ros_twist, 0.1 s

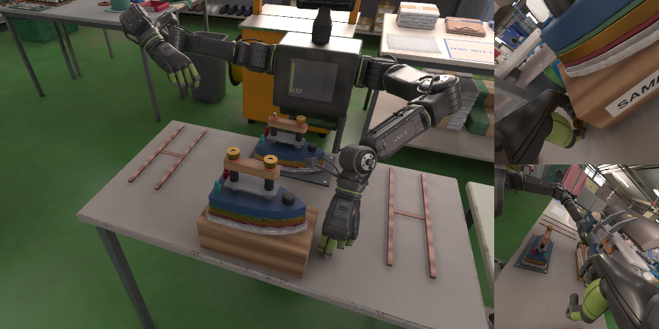R 438 -302 252, -3 20 -98, 33 93 18, 20, tips 16 22 106, 17 71 107, 6 44 74, -10 41 66, -22 39 59. L 655 166 20, 0 0 -100, -100 5 0, 20, tips 15 -29 124, 23 -64 126, 6 -63 125, -10 -41 58, -21 -39 53. Base. Camera 1165 142 667, -72 -26 -64, -34 94 0

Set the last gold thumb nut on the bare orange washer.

right_twist: {linear: {x: 0.000, y: 0.000, z: 0.000}, angular: {x: 0.00, y: 0.00, z: 0.00}}
right_gripper: {position: 0.021}
right_thumb: {thumb_x: 0.000, thumb_y: 0.000, thumb_z: 0.000}
right_index: {index_x: 0.000, index_y: 0.000, index_z: 0.000}
right_middle: {middle_x: 0.000, middle_y: 0.000, middle_z: 0.000}
right_ring: {ring_x: 0.000, ring_y: 0.000, ring_z: 0.000}
right_little: {little_x: 0.000, little_y: 0.000, little_z: 0.000}
left_twist: {linear: {x: -0.001, y: -0.004, z: 0.145}, angular: {x: 0.00, y: 0.00, z: 0.00}}
left_gripper: {position: 0.005}
left_thumb: {thumb_x: 0.000, thumb_y: 0.000, thumb_z: 0.000}
left_index: {index_x: 0.000, index_y: 0.000, index_z: 0.000}
left_middle: {middle_x: 0.000, middle_y: 0.000, middle_z: 0.000}
left_ring: {ring_x: 0.000, ring_y: 0.000, ring_z: 0.000}
left_little: {little_x: 0.000, little_y: 0.000, little_z: 0.000}
cmd_vel: {linear: {x: 0.000, y: 0.000}, angular: {z: 0.00}}
